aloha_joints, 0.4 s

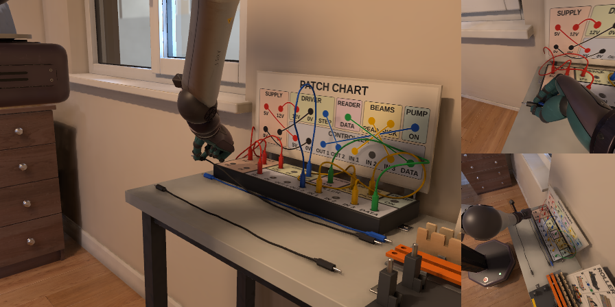R joints 39 77 34 109 -38 -26 18, 522 105 67, 2 64 -77, 100 -4 -1, 0, tips 16 36 124, 16 57 126, 7 43 66, -10 40 59, -22 41 53. Torso joints 777. Base. Camera -98 -701 332, 64 73 -25, 75 -66 1
[0.677, 1.350, 0.601, 1.905, -0.666, -0.459, 0.312, 0.00, 0.016, 0.036, 0.124, 0.016, 0.057, 0.126, 0.007, 0.043, 0.066, -0.010, 0.040, 0.059, -0.022, 0.041, 0.053, 0.777, 0.000, 0.000, 0.000]

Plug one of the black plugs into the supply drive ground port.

[0.668, 1.234, 0.631, 1.937, -0.575, -0.499, 0.323, 0.00, 0.017, 0.043, 0.122, 0.017, 0.050, 0.124, 0.007, 0.044, 0.066, -0.010, 0.041, 0.058, -0.021, 0.041, 0.053, 0.777, 0.000, 0.000, 0.000]
